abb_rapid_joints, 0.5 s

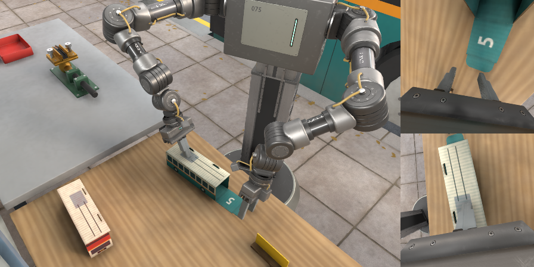R joints 92 34 -117 106 -39 -4 85, 519 -140 890, 13 41 -90, 95 -30 1, 0. L joints 85 16 -116 84 -49 -17 49, 612 122 831, 33 -10 -94, -90 27 -34, 51. Torso joints 770. Base. Camera 1218 244 1741, -66 -31 -69, -43 90 0
T_ROB_R: MoveAbsJ [91.7,34.2,-117.3,106.3,-38.6,-4.5,85.3], vmax, fine, tool0;
T_ROB_R: g_MoveTo 0.0;
T_ROB_L: MoveAbsJ [85.2,16.4,-116.1,84.0,-49.2,-17.2,49.0], vmax, fine, tool0;
T_ROB_L: g_MoveTo 50.7;
Set_torso [769.6];
Set_base [0.0,0.0,0.0];

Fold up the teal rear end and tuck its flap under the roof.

T_ROB_R: MoveAbsJ [91.1,33.9,-117.6,105.7,-38.6,-4.5,85.0], vmax, fine, tool0;
T_ROB_R: g_MoveTo 0.5;
T_ROB_L: MoveAbsJ [84.4,15.8,-115.8,83.2,-49.0,-17.4,48.9], vmax, fine, tool0;
Set_base [0.1,0.0,0.0];
